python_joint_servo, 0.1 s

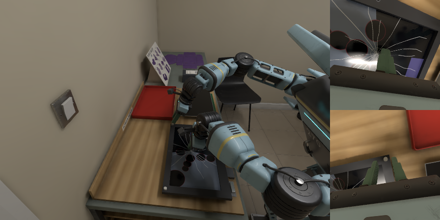R joints 140 22 -116 69 95 -63 47, 711 -178 99, 39 -1 -92, -1 -100 1, 32. L joints 121 10 -88 73 82 -72 64, 627 -27 57, 25 -25 -94, -2 -97 25, 0. Torso joints 337. Base. Camera 679 534 656, 9 -81 -57, -99 -10 -2
right.servo_j([2.439, 0.390, -2.018, 1.200, 1.667, -1.102, 0.814])
right.gripper.move(0.032)
left.servo_j([2.114, 0.182, -1.541, 1.273, 1.436, -1.253, 1.123])
left.gripper.move(0.000)
torso.move(0.337)
base.move(0.000, 0.000, 0.000)

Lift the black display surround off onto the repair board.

right.servo_j([2.519, 0.482, -2.080, 1.473, 1.555, -1.037, 1.028])
right.gripper.move(0.034)
left.servo_j([2.085, 0.169, -1.561, 1.248, 1.428, -1.240, 1.112])
